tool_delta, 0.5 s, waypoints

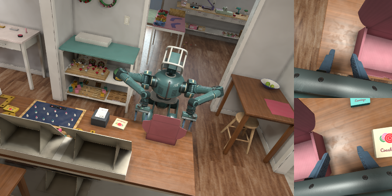R 122 1133 1218, -8 90 -42, -98 1 21, 69. L 481 1108 1170, -6 94 -33, -99 -1 16, 40. Base. Camera 1233, 9 59 80, 99 -16 0

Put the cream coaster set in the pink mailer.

R491626498496483508541 L494455484500482500500 B500500500
